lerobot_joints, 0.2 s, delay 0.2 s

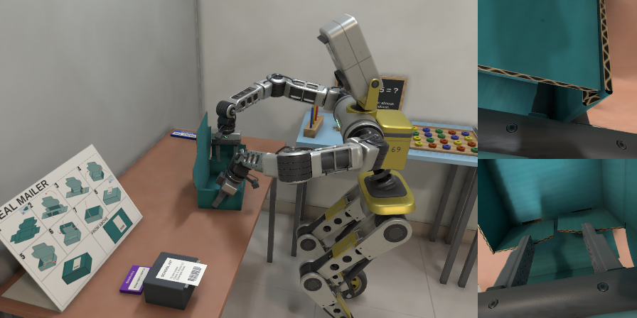R joints 100 17 -104 72 -77 82 -36, 519 -68 843, 0 2 -100, 100 -1 0, 57. L joints 100 39 -117 104 60 -58 78, 533 164 788, 51 0 -86, 0 100 0, 10. Torso joints 285. Base. Camera 361 1294 1565, 7 -88 -47, -100 -8 0
{"right_j1.pos": 100.0, "right_j2.pos": 16.8, "right_j3.pos": -104.4, "right_j4.pos": 72.4, "right_j5.pos": -76.5, "right_j6.pos": 81.5, "right_j7.pos": -36.1, "right_grip.pos": 52, "left_j1.pos": 99.9, "left_j2.pos": 39.0, "left_j3.pos": -116.8, "left_j4.pos": 104.3, "left_j5.pos": 60.5, "left_j6.pos": -57.5, "left_j7.pos": 77.9, "left_grip.pos": 9, "t1.pos": 285.2, "forward.pos": 0.0, "left.pos": 0.0, "turn_left.pos": 0.0}

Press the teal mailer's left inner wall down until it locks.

{"right_j1.pos": 98.9, "right_j2.pos": 16.1, "right_j3.pos": -104.9, "right_j4.pos": 71.3, "right_j5.pos": -76.3, "right_j6.pos": 81.6, "right_j7.pos": -36.8, "right_grip.pos": 52, "left_j1.pos": 96.9, "left_j2.pos": 38.3, "left_j3.pos": -117.8, "left_j4.pos": 102.2, "left_j5.pos": 58.2, "left_j6.pos": -55.6, "left_j7.pos": 78.7, "left_grip.pos": 8, "t1.pos": 282.9, "forward.pos": 0.0, "left.pos": 0.0, "turn_left.pos": 0.0}
